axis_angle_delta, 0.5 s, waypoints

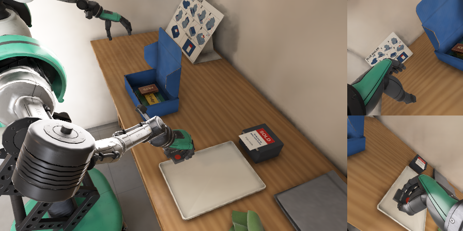R 388 -348 872, 3 7 -100, 100 -5 2, 31, tips 15 19 125, 21 65 126, 4 65 125, -12 64 122, -27 62 109. L 507 361 946, 23 -7 -97, -91 33 -24, 84, tips 15 3 125, 21 -96 126, 4 -97 126, -13 -97 121, -28 -97 106. Base. Camera 54 -791 1573, 42 59 -69, 84 -54 5

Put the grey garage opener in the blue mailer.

right position: 2.3 19.1 0.5; rotation: 0.12 -0.01 -0.99 3.1; gripper: 1.7; thumb: 0.2 2.0 -0.4; index: -0.1 -1.0 -0.2; middle: 0.0 -0.3 -0.1; ring: 0.0 -0.3 -0.1; little: 0.0 0.0 0.0
left position: 0.0 0.0 0.0; gripper: 8.3; middle: 0.0 0.1 -0.1; ring: 0.0 0.0 0.0; little: 0.0 -0.1 0.0
base: 0.0 0.0 0.0
